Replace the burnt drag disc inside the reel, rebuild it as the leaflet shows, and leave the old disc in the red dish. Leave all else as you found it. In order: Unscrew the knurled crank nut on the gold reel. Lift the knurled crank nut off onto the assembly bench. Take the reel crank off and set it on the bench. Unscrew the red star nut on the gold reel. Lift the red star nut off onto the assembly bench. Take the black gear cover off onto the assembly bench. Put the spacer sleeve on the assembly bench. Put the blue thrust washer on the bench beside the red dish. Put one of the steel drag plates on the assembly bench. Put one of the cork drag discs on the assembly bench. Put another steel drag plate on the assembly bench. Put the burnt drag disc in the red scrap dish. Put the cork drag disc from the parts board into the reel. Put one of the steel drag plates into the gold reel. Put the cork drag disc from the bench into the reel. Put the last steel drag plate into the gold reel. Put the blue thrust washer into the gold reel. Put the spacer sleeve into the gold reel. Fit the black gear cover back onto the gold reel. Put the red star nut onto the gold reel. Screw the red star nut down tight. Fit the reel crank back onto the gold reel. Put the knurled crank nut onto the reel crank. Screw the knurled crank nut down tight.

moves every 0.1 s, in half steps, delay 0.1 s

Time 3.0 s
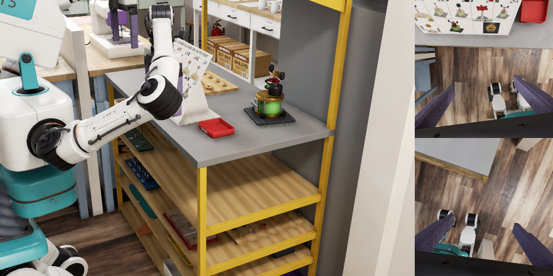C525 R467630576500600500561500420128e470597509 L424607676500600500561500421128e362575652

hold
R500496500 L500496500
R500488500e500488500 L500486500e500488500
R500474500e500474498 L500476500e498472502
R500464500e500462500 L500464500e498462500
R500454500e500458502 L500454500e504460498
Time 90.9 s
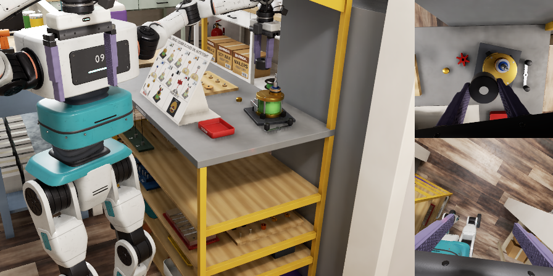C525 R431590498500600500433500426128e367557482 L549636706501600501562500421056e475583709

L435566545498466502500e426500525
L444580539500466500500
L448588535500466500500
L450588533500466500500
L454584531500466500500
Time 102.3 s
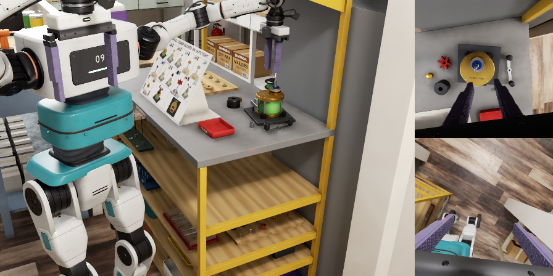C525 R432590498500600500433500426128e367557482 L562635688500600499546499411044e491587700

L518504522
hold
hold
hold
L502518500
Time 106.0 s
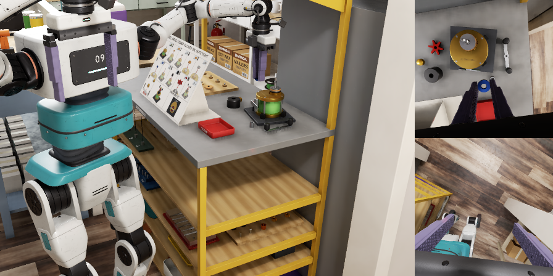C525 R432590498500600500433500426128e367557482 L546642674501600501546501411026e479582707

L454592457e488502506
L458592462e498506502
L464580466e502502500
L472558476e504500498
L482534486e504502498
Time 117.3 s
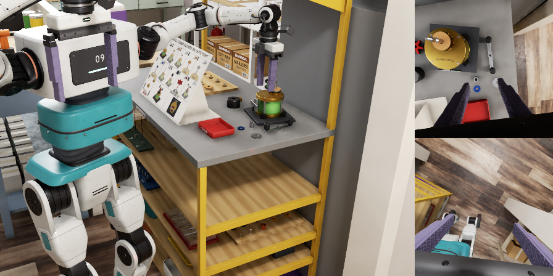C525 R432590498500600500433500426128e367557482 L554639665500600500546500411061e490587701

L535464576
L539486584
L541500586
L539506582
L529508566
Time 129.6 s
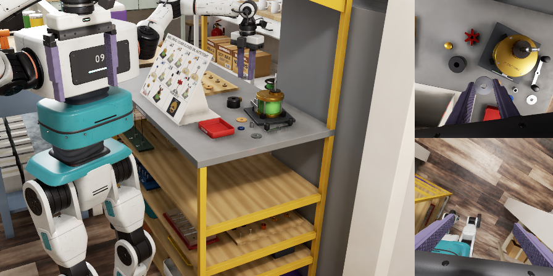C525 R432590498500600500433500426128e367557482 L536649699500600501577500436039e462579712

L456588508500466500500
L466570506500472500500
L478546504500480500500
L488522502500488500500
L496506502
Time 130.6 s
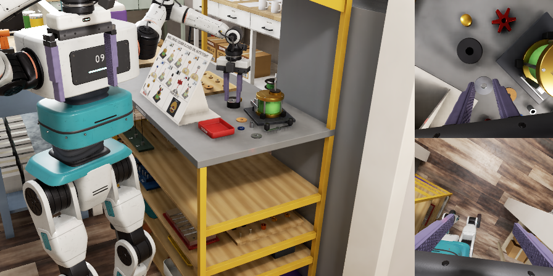C525 R432590498500600500433500426128e367557482 L525673701500600500592500462039e455580714

L500550500e516518500
L500538500
L500522500500500500519
L500510500
L500502500
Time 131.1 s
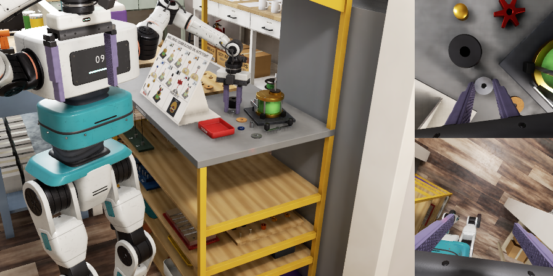C525 R432590498500600500433500426128e367557482 L525684701500600500592500462039e459584714

hold
L500496500
L500478500
L500454500
L498428500
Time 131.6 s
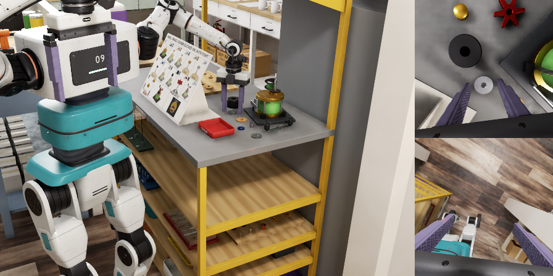C525 R432590498500600500433500426128e367557482 L525682701500600500592500462058e458583714

L502410498500502500503e478484500
L520406496500510500500e494494500
L538408492500518502500
L542406492500526502500
L540406492500532500500
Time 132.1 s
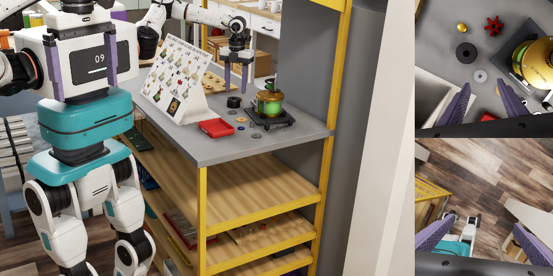C525 R432590498500600500433500426128e367557482 L529659701500600500589500455058e456579713

L542408490500536500500
L552416489500536502500
L574442487500536500500
L592472483500536500500
L600494481500534500500e606536461
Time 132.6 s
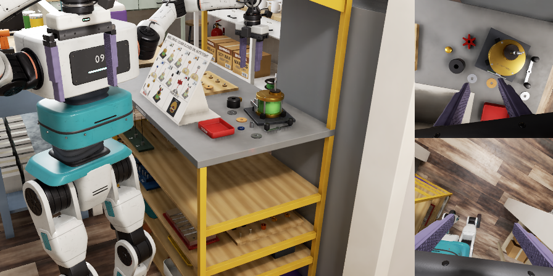C525 R432590498500600500433500426128e367557482 L544635698500600500570500429061e470578710

L598506481500534500500e603546453
L578508483502530498500e580544457
L552508489502522498500
L528504496502512498500
hold
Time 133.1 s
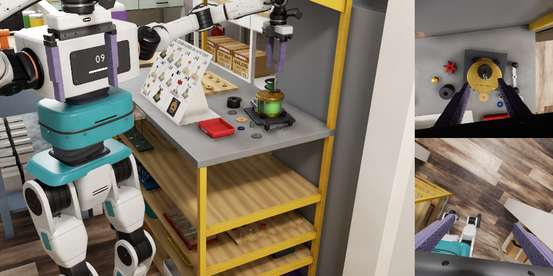C525 R432590498500600500433500426128e367557482 L566635693500600499546500411061e495589698

hold
hold
L502520498
L500542498
L500562500
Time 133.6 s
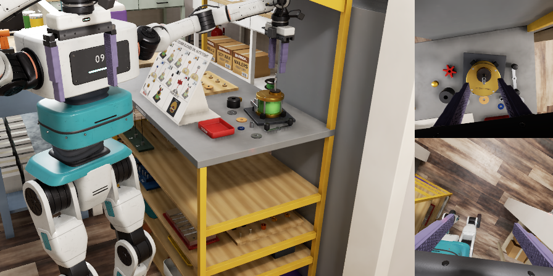C525 R432590497500600500433500426128e367557482 L567637693500600500546500411061e495589698

L500572502
L500566500
L500552500
L500536500
L500522500
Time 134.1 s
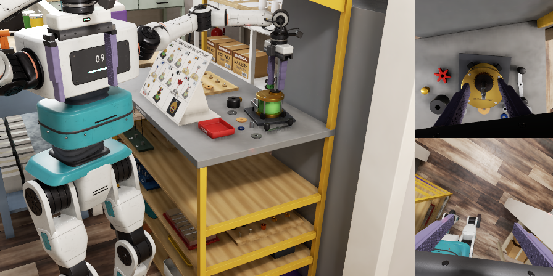C525 R432590498500600500433500426128e367557482 L567656693500600501546501411061e492588700

L500510498
hold
hold
L500500502500500500460
L500500500500500500460
L500500500500500500460
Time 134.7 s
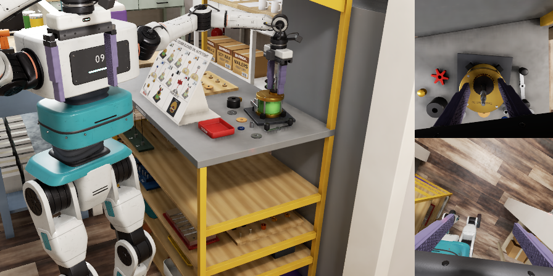C525 R432590498500600500433500426128e367557482 L567658693500600500546500411061e492588700

L500500500500500500460
L500500500500500500490
L500500500500500500490
L500500500500500500490
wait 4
L500476500
L500450500
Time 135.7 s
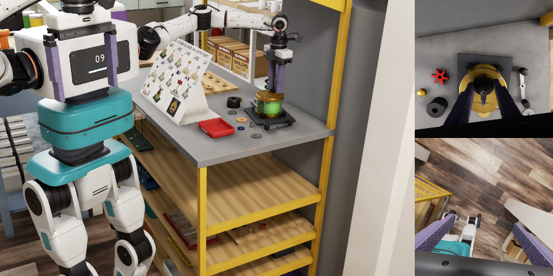C525 R432590498500600500433500426128e367557482 L567657693500600500546500411042e492588700

L500426500
L500414500
L500426500
L500448500
L500468500
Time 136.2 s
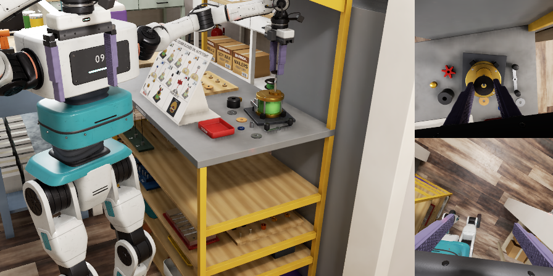C525 R432590498500600500433500426128e367557482 L567636693500600500546500411042e494588698

L494480496
L462488476e466478524
L425496453e425458545
L405508443e417460545
L403520441
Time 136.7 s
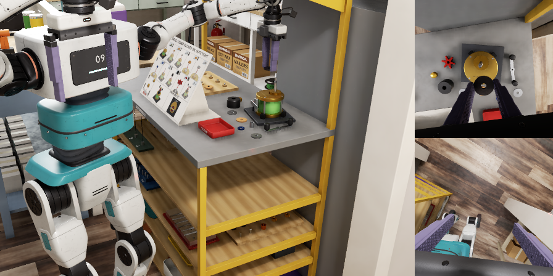C525 R432590498500600500433500426128e367557482 L556633686501600502546501411042e487584703

L411538445
L415554449
L419564451
L421570451
L425572453
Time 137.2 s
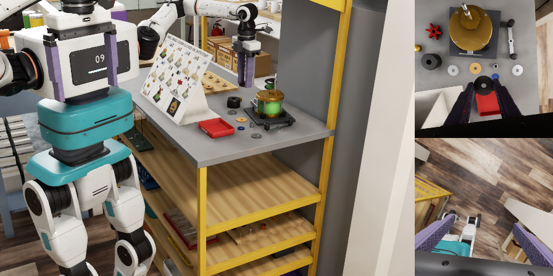C525 R432590498500600500433500426128e367557482 L530649671501600501546501411042e467577710

L424572455e472500508
L426570455e482504506
L430566455
L444552465
L460536478
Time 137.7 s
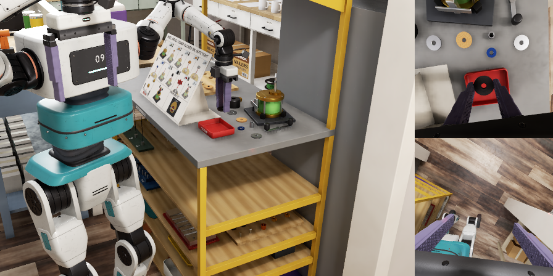C525 R432590498500600500433500426128e367557482 L512666660500600501546501411042e463577711

L478518488
hold
L500500500
hold
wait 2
L498522496
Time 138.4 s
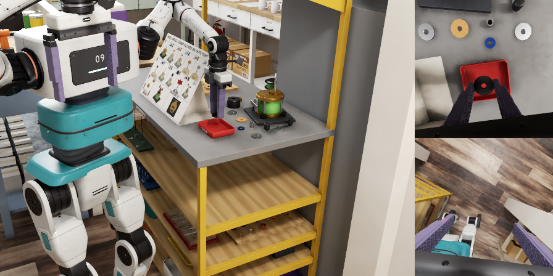C525 R432590498500600500433500426128e367557482 L508669657500600500546500411042e463576711

L496544490
L498554492
L498552496
L498540498498500500500
L500524500498500500515
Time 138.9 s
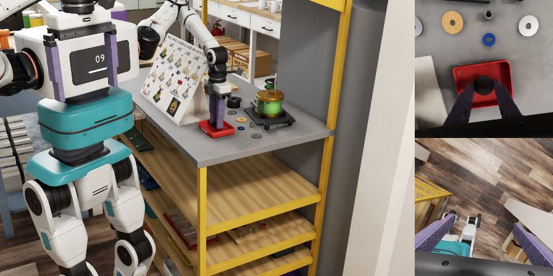C525 R432590498500600500433500426128e367557482 L508680656500600500546501411042e469578710

L500510500500500500511
hold
hold
hold
hold
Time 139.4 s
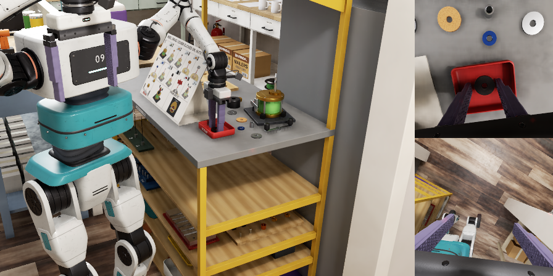C525 R432590498500600500433500426128e367557482 L508684656500600500546500411053e471578709

L500496500
L500478500e484500506
L500456500e472498510
L500438500
L506432504500498500507
L536448528500494500500
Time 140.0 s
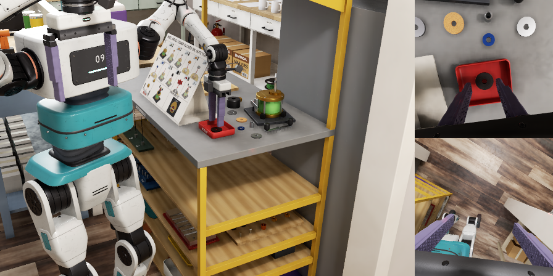C525 R432590498500600500433500426128e367557482 L508675656500600500546500411053e466577711

L569466555500490500500
L583474567500486502500e510510500
L583472569500482500500
L581466567500480498500
L577464569502480500500
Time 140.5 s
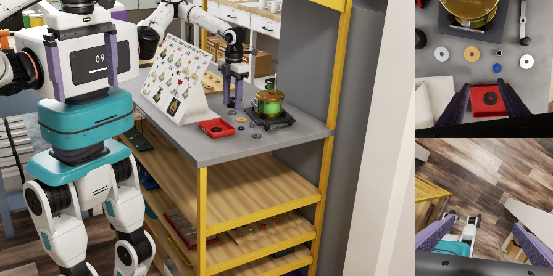C525 R432590498500600500433500426128e367557482 L527663672500600499557499418060e466578711

L569468577502480500500
L557474585502480498500e512508498
L537482594502480498500e500508502
L519490602502480498500
L499496608502480500500
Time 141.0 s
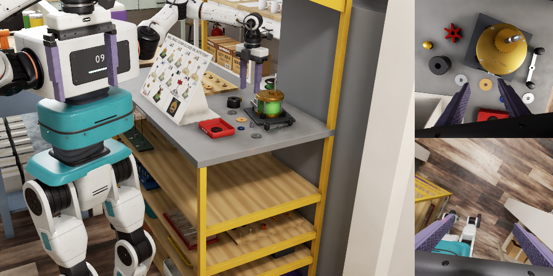C525 R432590498500600500433500426128e367557482 L542656692500600499570500429060e469579710

L483502608502480500500
L467508604502480498500
L453512597500480498500
L445514593500480500500e456504510
L439516589502480500500e456508510
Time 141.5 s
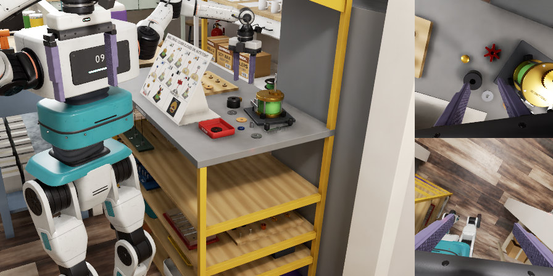C525 R432590498500600500433500426128e367557482 L534657724500600499584499446060e459579713

L435518587502480500500
L435516587502480500500
L435516587502480500500
L435518587500480500500
L435518587500480500500
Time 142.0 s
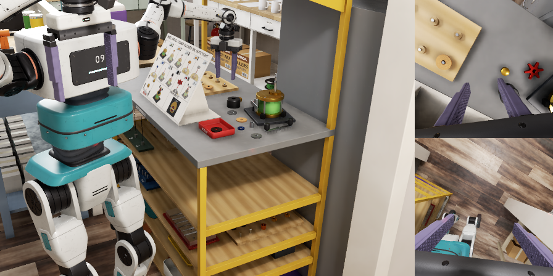C525 R432590498500600500433500426128e367557482 L518661746500600500592500461060e451580714

L439516583502480500500
L451512565502482502500
L468508544502488502500
L484504522502494500500
hold
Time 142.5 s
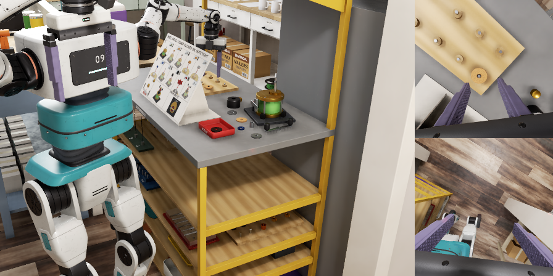C525 R432590498500600500433500426128e367557482 L503665766500600500597500477060e449585715

L500500502
hold
hold
L498520500
L496542502e500526504
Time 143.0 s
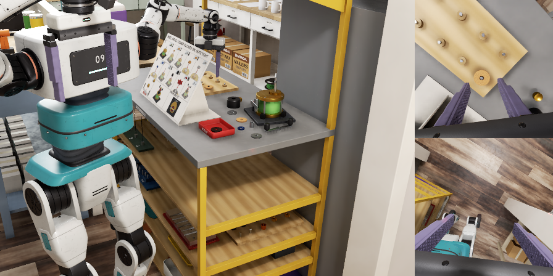C525 R432590498500600500433500426128e367557482 L503666767500600500598500478060e449585715

L498552504e502534504
L496550504
L498538502
L500524500
L500512500
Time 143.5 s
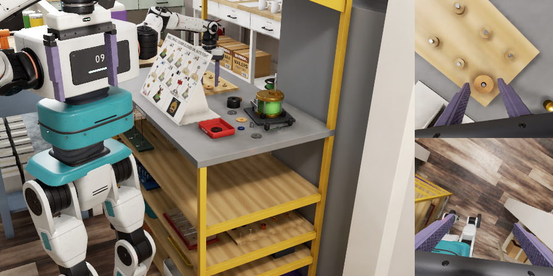C525 R432590498500600500433500426128e367557482 L502678767500600500597500478060e450592716

hold
hold
L500498500500500500460
L500498500500500502460
L500500500500500500460
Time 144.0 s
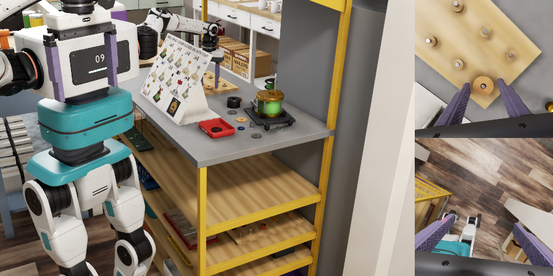C525 R432590498500600500433500426128e367557482 L502679767500600500597500478060e450593716

L500500500500500500460
L498500500500500500490
L500500500500500500490
L500496502500500500490
L500478500
L500456500
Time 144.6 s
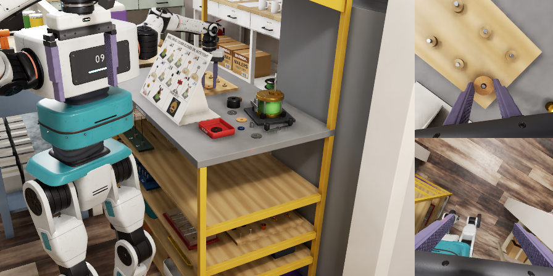C525 R432590498500600500433500426128e367557482 L502679767500600500597500478042e450593716

L498436500
L504428494
L530442464498506500500
L559460435498514500500
L571464423500522500500e514474494
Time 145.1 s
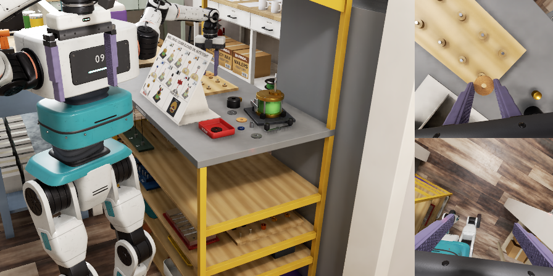C525 R432590498500600500433500426128e367557482 L504663764500600500597500476042e449584715

L569460421500526500500e516478494
L567456423498526500500e526482494
L567454425498528500500
L567454425498528500500
L567454425500528500500
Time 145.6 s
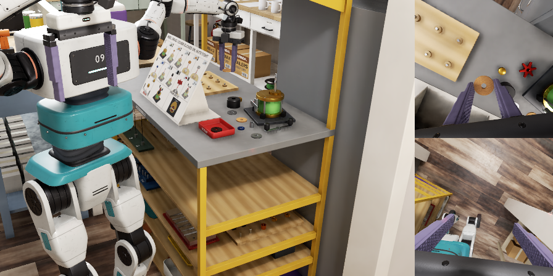C525 R432590498500600500433500426128e367557482 L525650741500600500587500451042e457576712

L567452425500526500500
L567454425498526500500
L567458425498528500500
L569462423500528498500
L571474421500526498500e562514481
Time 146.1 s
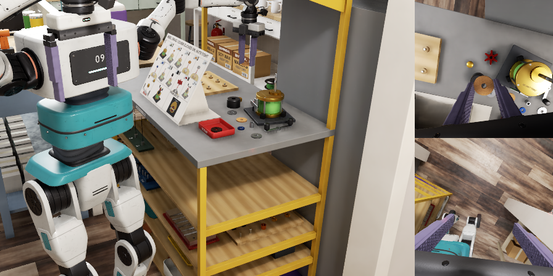C525 R432590498500600500433500426128e367557482 L542638722499600500573501432042e469573709

L573488419498526500500
L575500419498528500500
L571506423500528498500
L555506439502522498500
L538504458500516498500
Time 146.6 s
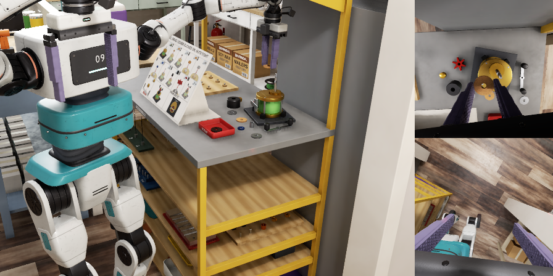C525 R432590498500600500433500426128e367557482 L562635699499600500552500415042e488580701

L520502478
L506502494
L500500500500502500500
hold
L500500500500500500500
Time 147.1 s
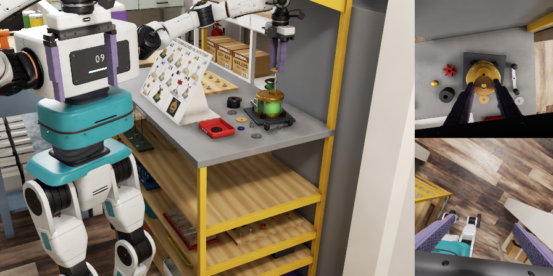C525 R432590498500600500433500426128e367557482 L567636693500600500546500411042e494584698

L500502500
L500508500
L500516500
L500524500
L498530500
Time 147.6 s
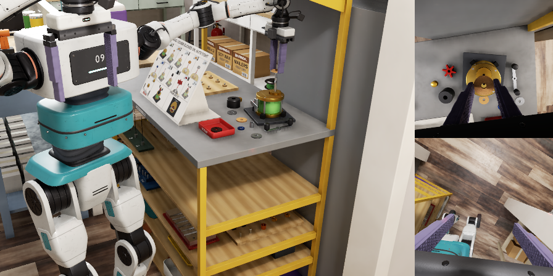C525 R432590498500600500433500426128e367557482 L567638693500600500546500411042e493584698

L500532500
L500534500
L500540500
L500544500
L500544500
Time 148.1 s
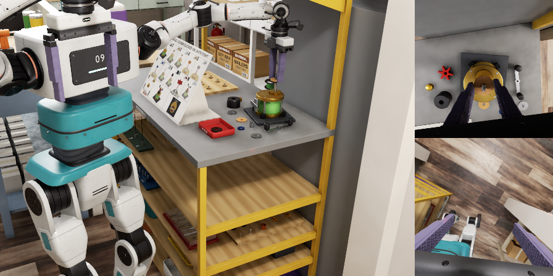C525 R432590498500600500433500426128e367557482 L567647693500600500546500411042e492584699

L500542500
L500534500
L500522500500500500518
L500510500
L500504500
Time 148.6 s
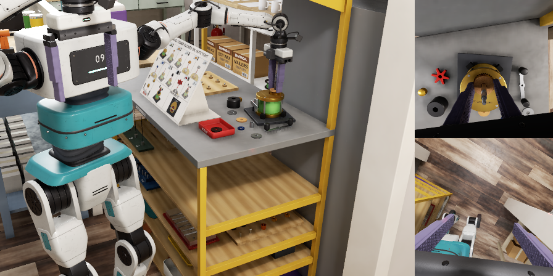C525 R432590498500600500433500426128e367557482 L567657693500600500546500411043e492584699

hold
L500496500
L500478500
L500454500
L500430500
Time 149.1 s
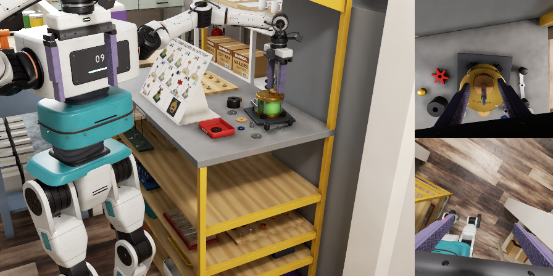C525 R432590498500600500433500426128e367557482 L567654693500600500546500411060e492584699

L500414500e502508498
L500426500e510510494
L500448500
L500466500
L496476500500500500497
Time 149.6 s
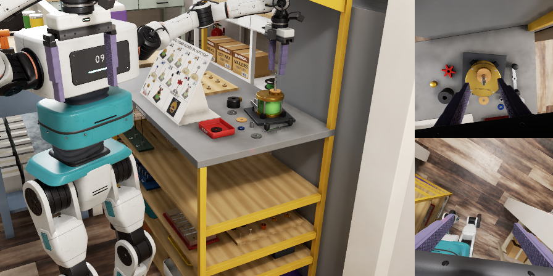C525 R432590498500600500433500426128e367557482 L567636693500600500546500411060e494585698

L472486506502494500500e466456516
L444494511502488500500e432434531
L424500515498482500500e418444535
L412512517498474500500e408458535
L406528519498468500500e406472533
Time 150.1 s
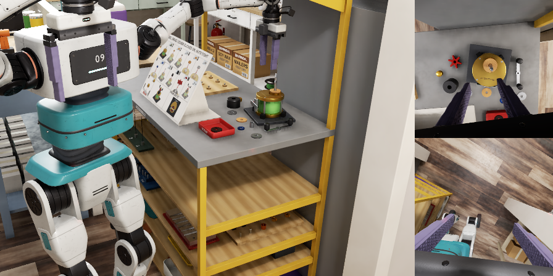C525 R432590497500600500433500426128e367557482 L556633695500600501553501415057e482574703

L416552515498466502500e418484525
L432574511498464502500e440490515
L446588509498464502500
L452594509498466500500
L454594509500466500500
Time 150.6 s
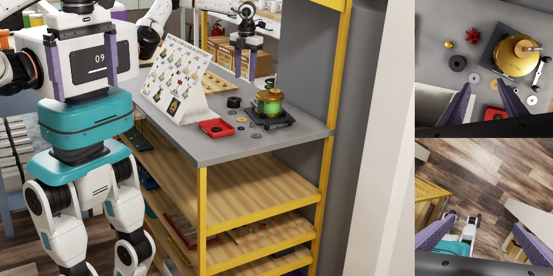C525 R432590498500600500433500426128e367557482 L535650699500600500578500437057e462569709

L458586508500468500500
L468566506500474500500
L480542504500480500500
L490520504
hold
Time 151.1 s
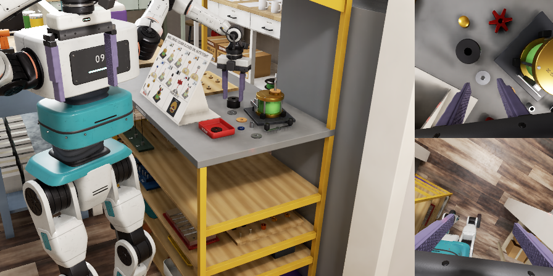C525 R432590498500600500433500426128e367557482 L525670701500600500592500461057e458570710

hold
hold
hold
L500520500
L500542500
L502552500e522522502
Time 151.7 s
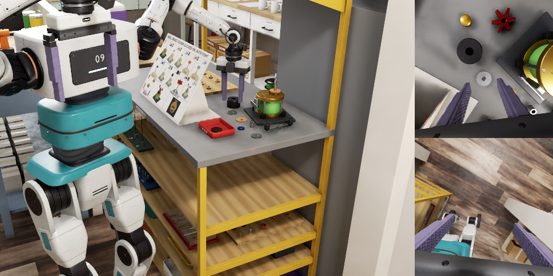C525 R432590497500600500433500426128e367557482 L525673701500600500592500461057e459570710

L502550500e520522502
L500538498500500500500e516514500
L498522500e510508500
L500510500
hold
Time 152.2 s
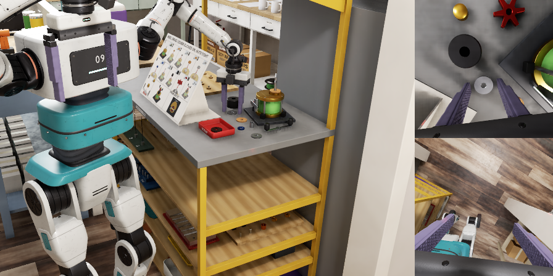C525 R432590498500600500433500426128e367557482 L525684701500600500592500461057e464575711

L500500500
L500500500500500500460
L500500500500500500460
L500500500500500500460
L500500500500500500460
L500500500500500500461
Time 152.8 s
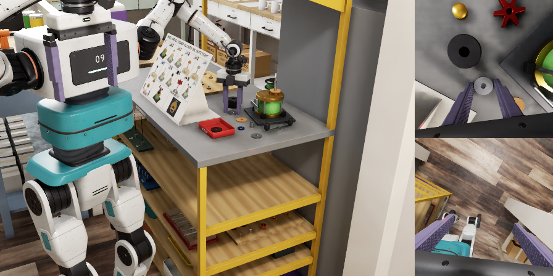C525 R432590498500600500433500426128e367557482 L525685701500600500592500461039e464575711

hold
L500496500
L500478500
L500454500
L498428500
L502410500
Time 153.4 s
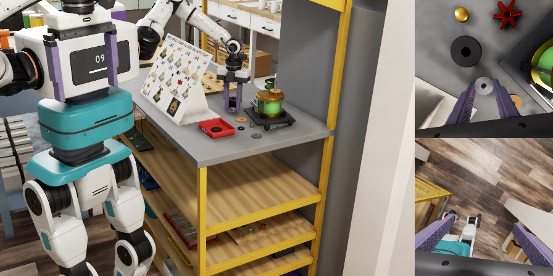C525 R432590498500600500433500426128e367557482 L525679701500600500592500461039e462573710

L520406496500508502500
L538406492500518502500e506496498
L542406490500526500500
L540406492500532500500
L542408492500536500500
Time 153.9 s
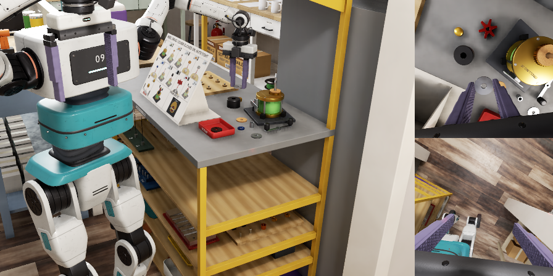C525 R432590498500600500433500426128e367557482 L532653700500600500587500450039e459568710

L552416489500536500500
L572442487500534500500
L592472483500534500500
L602494481500536500500
L598506481502534500500
